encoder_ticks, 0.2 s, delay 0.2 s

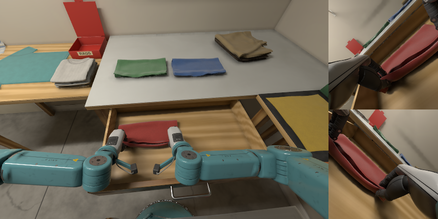R joints 44 28 -85 124 -15 -95 84, 409 -62 759, 25 0 -97, 97 0 25, 2, tips 16 34 125, 21 51 126, 4 52 125. L joints 66 43 -107 131 -7 -88 103, 416 142 760, 25 0 -97, -97 0 -25, 2, tips 16 -35 125, 22 -53 126, 1 -51 126. Torso joints 241. Base. Head -5 52. Camera 170 -7 1288, 61 -5 -79, -9 -100 0
2553,2365,1082,3463,1877,967,3001,2,16,34,125,21,51,126,4,52,125,2802,2537,828,3537,1963,1042,3219,2,16,-35,125,22,-53,126,1,-51,126,241,0,0,2048,1990,2640

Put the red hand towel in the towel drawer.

2554,2364,1104,3472,1929,957,2987,41,15,16,124,21,78,125,4,73,125,2810,2546,845,3547,2022,1053,3205,41,15,-16,124,21,-77,125,4,-74,124,241,0,0,2048,1990,2640
